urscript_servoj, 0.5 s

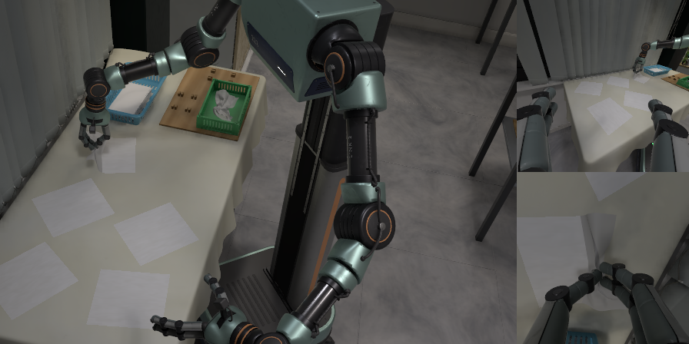R joints 9 21 67 20 -70 11, 471 -415 801, 12 -4 -99, 94 -32 12, 0, tips 0 -9 146, 12 3 146, -12 2 147. L joints 8 43 57 122 -86 -16, 490 381 1027, 38 -89 -23, -92 -40 1, 126, tips 0 75 145, 12 -74 147, -12 -74 147. Torso joints 873. Base. Camera 774 1018 2064, -40 -61 -68, -88 46 11
servoj([0.1501, 0.3647, 1.1735, 0.3429, -1.2261, 0.1891]) # right
rq_move(255) # right
set_thumb([0.000, -0.009, 0.146]) # right
set_index([0.012, 0.003, 0.146]) # right
set_middle([-0.012, 0.002, 0.147]) # right
servoj([0.1411, 0.7452, 0.9873, 2.1221, -1.4982, -0.2739]) # left
rq_move(0) # left
set_thumb([0.000, 0.075, 0.145]) # left
set_index([0.012, -0.074, 0.147]) # left
set_middle([-0.012, -0.074, 0.147]) # left
set_torso([0.873])
set_base([0.000, 0.000, 0.0000])

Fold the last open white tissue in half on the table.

servoj([-0.2885, 0.3765, 1.6034, 0.1522, -0.8366, 0.4467]) # right
set_thumb([0.000, -0.007, 0.145]) # right
set_middle([-0.012, 0.001, 0.147]) # right
servoj([0.1460, 0.7423, 0.9822, 2.1175, -1.4999, -0.2737]) # left
set_base([0.000, 0.000, -0.0001])
